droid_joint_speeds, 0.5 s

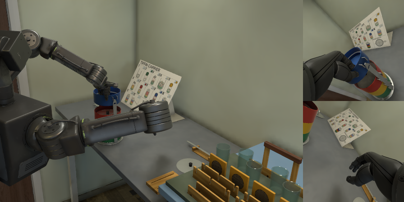R joints 109 50 -125 100 51 -33 65, 624 -220 131, 20 4 -98, 96 21 21, 19, tips 13 24 105, 20 55 106, 6 55 106, -8 33 56, -18 33 50. L joints 132 2 -130 93 85 -72 113, 580 29 248, 18 12 -98, -86 -46 -22, 0, tips 13 -33 104, 18 -42 106, 3 -40 105, -11 -42 103, -23 -50 91. Torso joints 675. Base. Camera -497 -924 820, 77 51 -38, 55 -83 2

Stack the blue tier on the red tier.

[0.00, 0.00, 0.00, 0.00, 0.00, 0.00, 0.00, 0.77, 0.000, 0.000, 0.000, 0.000, 0.000, 0.000, 0.000, 0.000, 0.000, 0.000, 0.000, 0.000, 0.000, 0.000, 0.000, -0.13, -0.05, -0.04, -0.04, -0.03, 0.01, 0.03, 1.00, 0.000, 0.000, 0.000, 0.000, 0.000, 0.000, 0.000, 0.000, 0.000, 0.000, 0.000, 0.000, 0.000, 0.000, 0.000, -0.001, 0.000, 0.000, 0.000]
